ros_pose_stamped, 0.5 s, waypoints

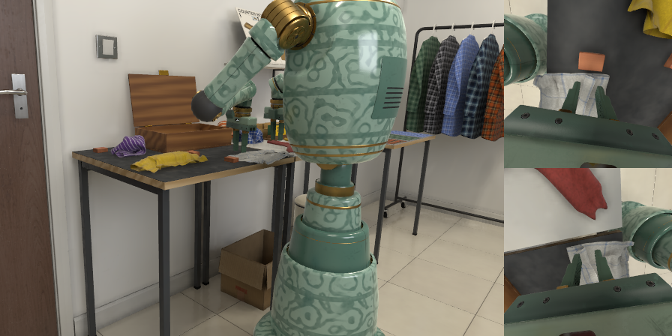R 368 -161 868, -1 0 -100, -100 -1 1, 26. L 371 58 844, 5 0 -100, 100 -1 5, 29. Base. Camera -597 1108 1094, 64 -74 -22, -75 -66 4
right_pose: {position: {x: 0.3681, y: -0.1608, z: 0.8681}, orientation: {x: 0.712, y: -0.703, z: -0.004, w: 0.001}}
right_gripper: {position: 0.0258}
left_pose: {position: {x: 0.3706, y: 0.0579, z: 0.8441}, orientation: {x: 0.710, y: 0.703, z: 0.017, w: 0.019}}
left_gripper: {position: 0.0290}
base: {forward: 0.0000, left: 0.0000, turn_left: 0.000}

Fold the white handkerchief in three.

right_pose: {position: {x: 0.3682, y: -0.1607, z: 0.8682}, orientation: {x: 0.712, y: -0.703, z: -0.003, w: 0.001}}
left_pose: {position: {x: 0.3705, y: 0.0561, z: 0.8160}, orientation: {x: 0.710, y: 0.703, z: 0.022, w: 0.023}}
base: {forward: 0.0000, left: -0.0001, turn_left: 0.000}
